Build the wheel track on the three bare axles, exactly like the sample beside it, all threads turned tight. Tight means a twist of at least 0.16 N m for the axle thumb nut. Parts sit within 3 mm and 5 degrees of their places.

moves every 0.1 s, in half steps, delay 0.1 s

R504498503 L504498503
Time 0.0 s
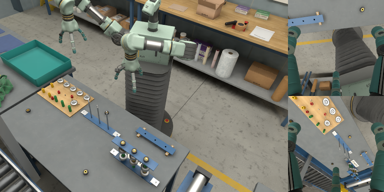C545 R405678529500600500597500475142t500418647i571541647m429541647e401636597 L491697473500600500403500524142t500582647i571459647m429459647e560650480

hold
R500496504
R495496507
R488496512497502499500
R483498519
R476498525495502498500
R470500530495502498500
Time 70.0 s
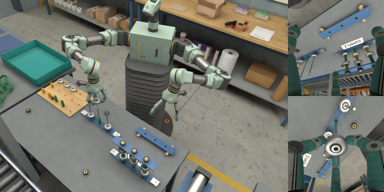C545 R442733468500600500560500580044t500469646i527515646m474514646e402677526 L539728448481598492579511440142t500582647i571459647m429459647e613691475

hold
hold
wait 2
R500498504
hold
hold
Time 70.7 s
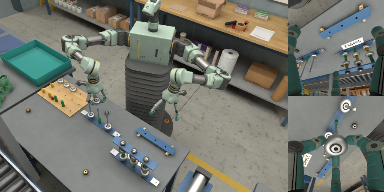C545 R442733468500600500560500580044t500469646i527515646m474514646e402677526 L539728448481598492579511440142t500582647i571459647m429459647e613691475

hold
R500514504t500508498m510493497
R500530504
R500538504
R499532503
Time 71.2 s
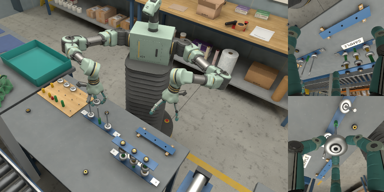C545 R442736468500600500560500580044t500469646i526515646m474514647e401678526 L539728448481598492579511440142t500582647i571459647m429459647e613691475

R499528503
R499530503502500499500
R499542498506500495500
R496556495513500489500
R494566492521500483500m511495496
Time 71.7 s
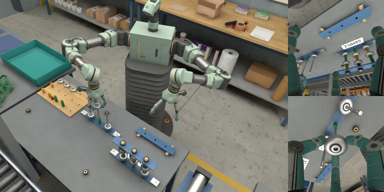C545 R442746468503600504560496580044t500469646i526515646m474514647e401685525 L539728448481598492579511440142t500582647i571459647m429459647e613691475

R490568489527500478500
R489570486531500476500
R487572486531500476500
R488572488528500480500t500503499i489491496m512492495
R489570490521500483500t500501500m513493495
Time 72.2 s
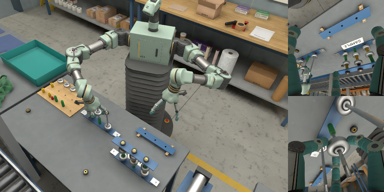C545 R441760466518595524557470576043t500474645i528517647m473515647e406693519 L539728448481598492579511440142t500582647i571459647m429459647e613691475

R492560493511500490500i488491496
R494548496i490494497m510495497
R494526496500500500500i496498499m503498499
Rt500499500i500501500m499500500
R495500498t500497500i501501500m498500500
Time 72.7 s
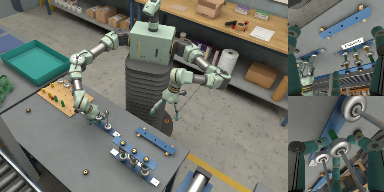C545 R440772466524592532555460574045t500475645i529517647m472517647e411702515 L539728448481598492579511440142t500582647i571459647m429459647e613691475

Rt500496500i502501500m498500500
Rt500495500i503501499m497501499
Rt500490501i506503499m494503499
Rt500490501m495503499
Rt500492501i502501500m497502500
